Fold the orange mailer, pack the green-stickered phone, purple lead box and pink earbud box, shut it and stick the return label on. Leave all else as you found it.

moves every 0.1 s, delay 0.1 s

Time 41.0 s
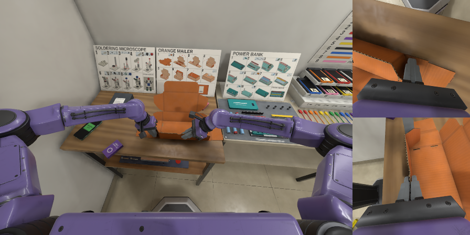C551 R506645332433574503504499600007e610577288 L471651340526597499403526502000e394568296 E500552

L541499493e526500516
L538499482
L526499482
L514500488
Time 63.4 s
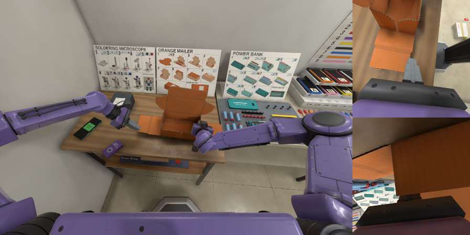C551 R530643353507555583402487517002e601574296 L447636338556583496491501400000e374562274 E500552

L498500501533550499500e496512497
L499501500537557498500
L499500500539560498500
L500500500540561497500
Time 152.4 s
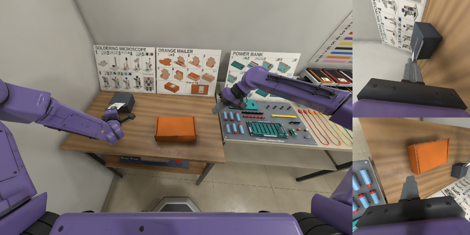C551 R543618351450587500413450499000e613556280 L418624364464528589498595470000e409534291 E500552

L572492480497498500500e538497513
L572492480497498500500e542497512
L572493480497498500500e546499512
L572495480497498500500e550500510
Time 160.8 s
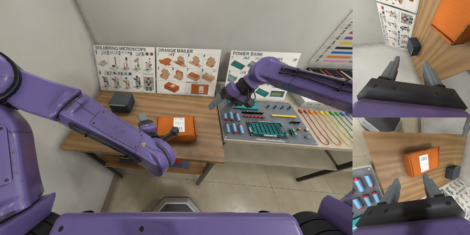C551 R541605343450586500414450500060e615549273 L461605326458538582500591458060e420531293 E500552

hold
hold
hold
hold
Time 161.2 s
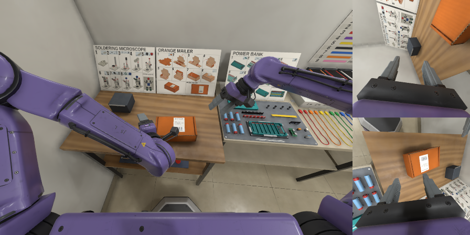C551 R541605343450586500414450500060e615549273 L461605326458538582500591458060e420531293 E500552

done
